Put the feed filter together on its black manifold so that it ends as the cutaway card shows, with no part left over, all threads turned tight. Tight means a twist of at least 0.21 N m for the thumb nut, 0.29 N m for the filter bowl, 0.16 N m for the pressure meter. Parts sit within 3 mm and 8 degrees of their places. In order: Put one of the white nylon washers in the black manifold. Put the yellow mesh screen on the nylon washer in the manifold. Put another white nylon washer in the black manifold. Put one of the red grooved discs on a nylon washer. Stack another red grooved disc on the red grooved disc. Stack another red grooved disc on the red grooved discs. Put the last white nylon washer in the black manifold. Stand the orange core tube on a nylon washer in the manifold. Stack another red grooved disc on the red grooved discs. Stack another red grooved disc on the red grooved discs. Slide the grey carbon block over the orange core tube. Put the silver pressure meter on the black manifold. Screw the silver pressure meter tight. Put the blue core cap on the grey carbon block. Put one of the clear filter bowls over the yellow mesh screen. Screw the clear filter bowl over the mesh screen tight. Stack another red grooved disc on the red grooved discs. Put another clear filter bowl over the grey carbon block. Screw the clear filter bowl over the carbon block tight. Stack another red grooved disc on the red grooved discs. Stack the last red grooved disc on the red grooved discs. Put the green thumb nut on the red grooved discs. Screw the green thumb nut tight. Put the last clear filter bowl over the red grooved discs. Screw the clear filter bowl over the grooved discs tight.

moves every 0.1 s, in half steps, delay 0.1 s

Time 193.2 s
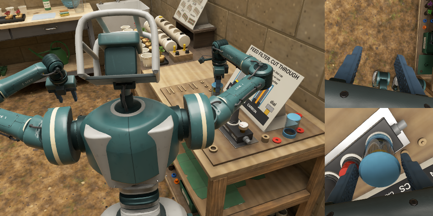C534 R559668546500600500490500599066e583617475 L389651500496594534599500512051e337616432

R500500500500380500500
R501500498500382500500
R500500500498382499500e498500503
R500500500498382499500
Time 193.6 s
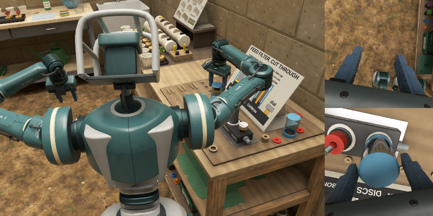C534 R559668546500600500412500548066e583619475 L389651500496594534599500512051e337616432

R500500500500408500500
R500502500500452500500
R502500501
hold
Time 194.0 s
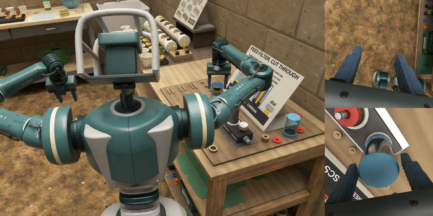C534 R559668546500600500400500508066e583619475 L389651500496594534599500512051e337616432

R500500500500500500500
hold
hold
R500500500500500500483
hold
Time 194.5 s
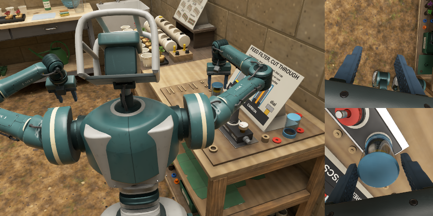C534 R559668546500600500400500507058e583619475 L389651500496594534599500512051e337616432

hold
hold
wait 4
R498500499500548500500
R498500499500596500500e498492499
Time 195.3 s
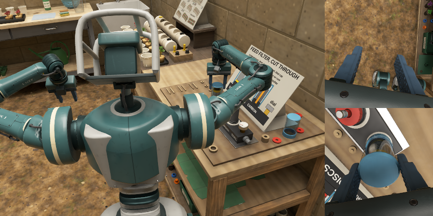C534 R559668546500600500402500519056e583619475 L389651500496594534599500512051e337616432

R500500500500616500500
R500500500502618501500
R500500500502618501500
R500500500500618500500
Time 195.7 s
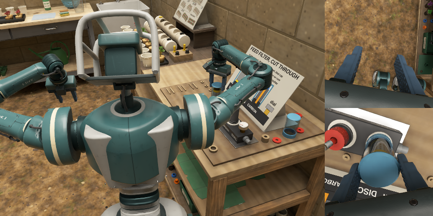C534 R559668546500600500441500581056e583618475 L389651500496594534599500512051e337616432

R500500500502618501500e501494498
R500500500502618501500
R500500500500618500500
R501500498500618500500
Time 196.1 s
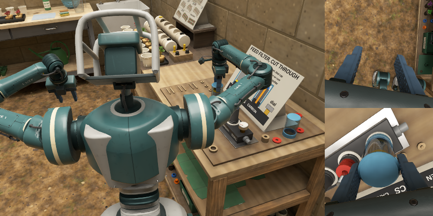C534 R559668547500600500522500598056e583617475 L389651500496594534599500512051e337616432

R499500497501618498500e500490496
R499500497501618498500
R499500497501618498500
R499500497501618498500
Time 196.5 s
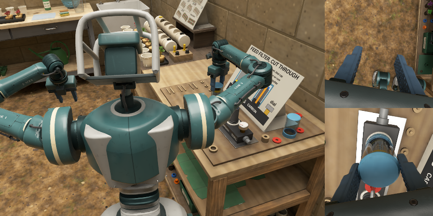C534 R559668547500600500588500547056e583616475 L389652501496594534599500512051e337616432

R499500497501618498500
R499500497501618498500e499490497
R499500497500618500500
R498500496500618500500
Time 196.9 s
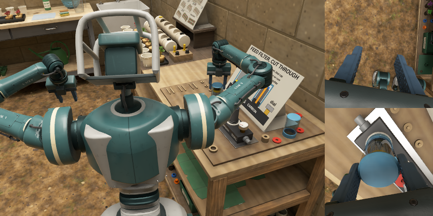C534 R559669547500600500589500455056e583615475 L389651500496594534599500512051e337616432

R498500496500620500500
R498500496500618500500
R498500496500618500500
R497500498500618500500e497490501
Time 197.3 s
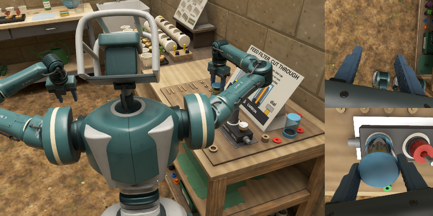C534 R560669547500600500535500406056e583615475 L389651501496594534599500512051e337616432

R497500498500618500500
R497500498500618500500
R497500498500618500500
R497500498500610500500e498492499
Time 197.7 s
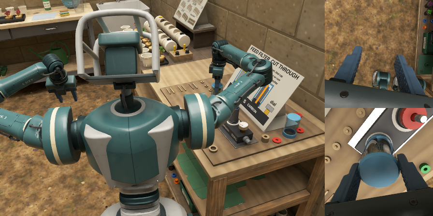C534 R560669546500600500452500412056e582614475 L389651500496594534599500512051e337616432

R497500498500572500500
hold
hold
hold
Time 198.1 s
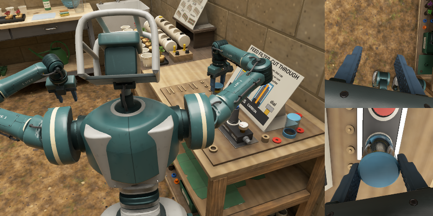C534 R560669546500600500420500440056e582613475 L389651500496594534599500512051e337616432

R500500500500500500500
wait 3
R500500500500500500510
hold
hold
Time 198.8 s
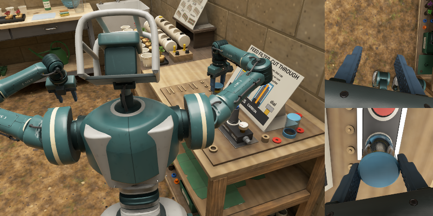C534 R560669546500600500420500440065e582613475 L389651500496594534599500512051e337616432

hold
R498500499500482500500
R498500499500438500500
R498500499500402500500
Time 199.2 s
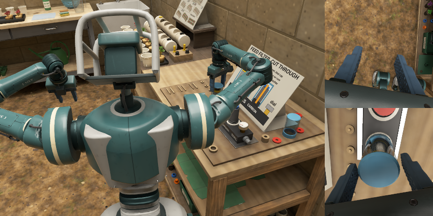C534 R559669546500600500433500426066e582613475 L389651500496594534599500512051e337616432

R500500500500386500500
R500500500500384500500
R500500500500384500500e500500500
R500500500500384500500
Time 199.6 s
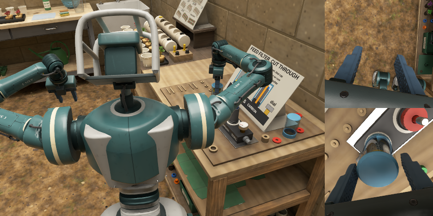C534 R559669546500600500499500400066e583615475 L389651500496594534599500512051e337616432

R499500502500384500500
R500500500500384500500
R500500500500384500500
R500500500500384500500
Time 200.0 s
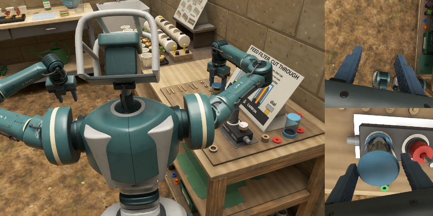C534 R559669546500600500580500440066e583616475 L389651500496594534599500512051e337616432

R500500500500382500500e500498500
R500500500500384500500
R500500500501386498500
R500500500501386498500
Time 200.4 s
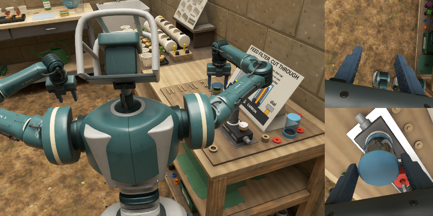C534 R559669546500600500599500510066e583616475 L389651500496594534599500512051e337616432

R500500500500384500500
R500500500500382500500
R502500501500384500500e499500502
R500500500498384499500
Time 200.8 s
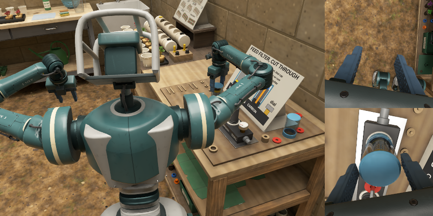C534 R559669546500600501559500581066e583617475 L389651500496594534599500512051e337616432

R500500500500384500500
R500500500500384500500
R500500500500384500500
R500500500500384500500e499498502
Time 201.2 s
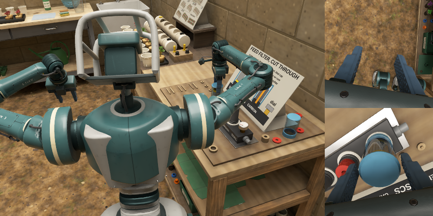C534 R559669546500600500479500598066e583618475 L389651500496594534599500512051e337616432

R500500500498384499500
R500500500498384499500
R500500500500384500500
R500500500500402500500
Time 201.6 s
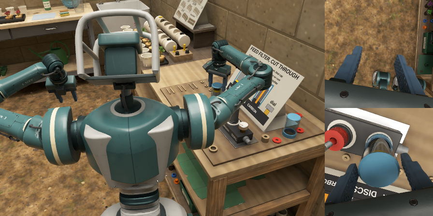C534 R559669546500600500413500550066e583619475 L389651500496594534599500512051e337616432

R500500500500442500500
hold
hold
R500500500500502500482
